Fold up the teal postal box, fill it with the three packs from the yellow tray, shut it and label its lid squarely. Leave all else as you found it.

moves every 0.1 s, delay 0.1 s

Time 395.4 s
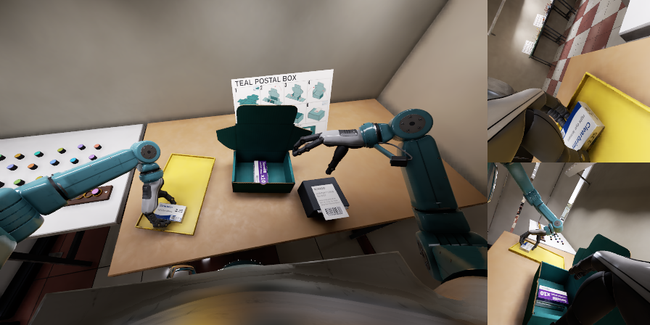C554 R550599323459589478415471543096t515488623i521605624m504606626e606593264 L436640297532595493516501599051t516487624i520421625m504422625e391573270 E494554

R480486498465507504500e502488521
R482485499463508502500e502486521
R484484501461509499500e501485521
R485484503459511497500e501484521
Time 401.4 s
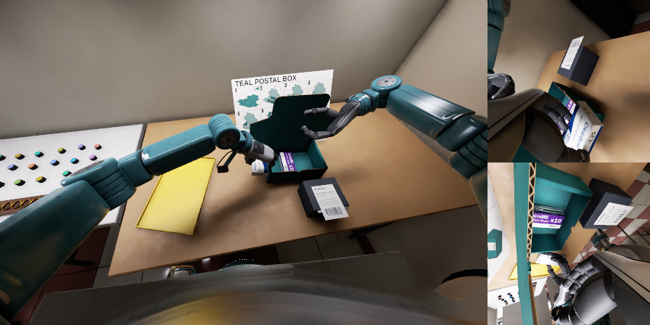C554 R551586353402500519486565425034t515522625i521571626m504571625e611555292 L517621336501594533400500503047t516486624i521421626m504429624e430577289 E494554

L503532501501498500500
L496538500t500483498i500509499
L495541501
L502502504499500501500
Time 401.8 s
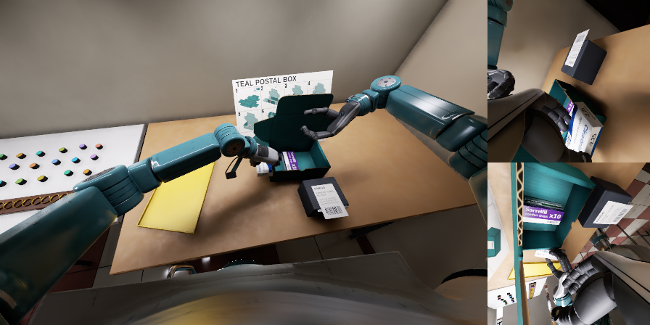C554 R551586353402500519486565425034t515522625i521571626m504571625e611555294 L520623337507593536400508501048t517491624i518426623m504431623e431580288 E494554

L501501504499500502500
hold
Lt502485498
hold
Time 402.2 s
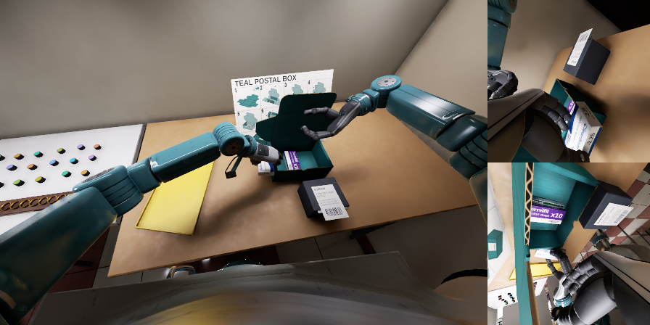C554 R551586353402500519486565425034t515522625i521571626m504571625e611555293 L520622337507593536400507501047t515487624i520421625m504429624e431580288 E494554

hold
R504489500 L497497500
R507476498 L496490499501500502500
R508467496 L498485500507500501500t502487499i500514498
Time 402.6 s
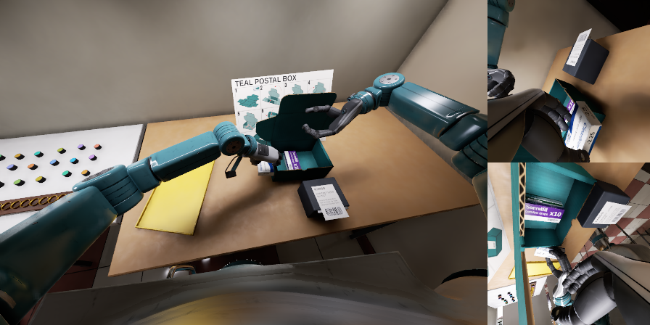C554 R553579352402500519486565425034t515522625i521571626m504571625e612553291 L520619337506593537400506501047t516486624i521421625m504429624e430579288 E494554

R508466495 L501485501513499501500
R509467497 L506487502516499501500
R508472498 L511489504516499501500
R505484498 L519493507510498501500t503486498
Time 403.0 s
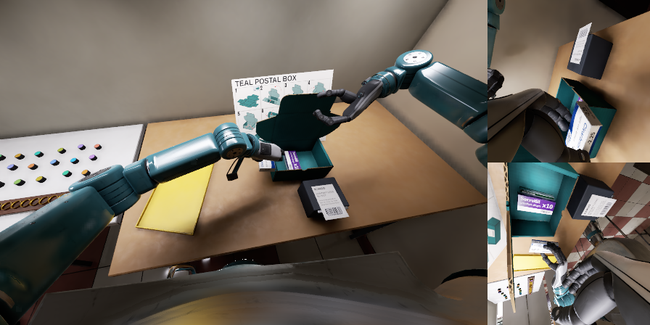C554 R556566351402500519486565425034t515522625i521571626m504571625e615548290 L523614339504583556400504501047t516487624i521421625m504429624e430580287 E494554

R501494499 L526498509504498500500
L530500511501498500500
L530500511e530488508
L530500510500499500500e528479511
